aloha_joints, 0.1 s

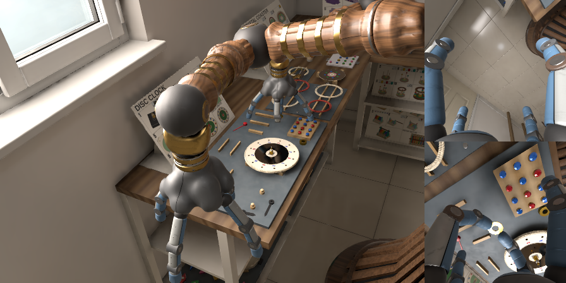R joints 56 61 -106 110 57 -87 -45, 573 -199 73, 0 0 -100, -26 97 0, 23, tips 0 -21 163, 118 0 176, 0 22 162, -117 0 176. L joints -18 74 88 124 -77 -101 -14, 446 549 291, 0 0 -100, 0 -100 0, 195, tips 0 110 179, 110 0 179, 0 -110 179, -110 0 179. Torso joints 435. Camera 141 939 867, 45 -67 -59, -87 -48 -11
[-0.322, 1.286, 1.537, 2.164, -1.348, -1.755, -0.246, 1.00, 0.000, 0.110, 0.179, 0.110, 0.000, 0.179, 0.000, -0.110, 0.179, -0.110, 0.000, 0.179, 0.969, 1.057, -1.848, 1.923, 0.987, -1.515, -0.786, 0.12, 0.000, -0.021, 0.163, 0.118, 0.000, 0.176, 0.000, 0.022, 0.162, -0.117, 0.000, 0.176, 0.435]

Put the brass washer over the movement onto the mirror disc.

[-0.321, 1.286, 1.537, 2.164, -1.348, -1.756, -0.247, 1.00, 0.000, 0.110, 0.179, 0.110, 0.000, 0.179, 0.000, -0.110, 0.179, -0.110, 0.000, 0.179, 0.861, 1.015, -1.826, 1.932, 0.958, -1.555, -0.683, 0.04, 0.000, -0.017, 0.160, 0.116, 0.000, 0.177, 0.000, 0.014, 0.157, -0.115, 0.000, 0.177, 0.435]
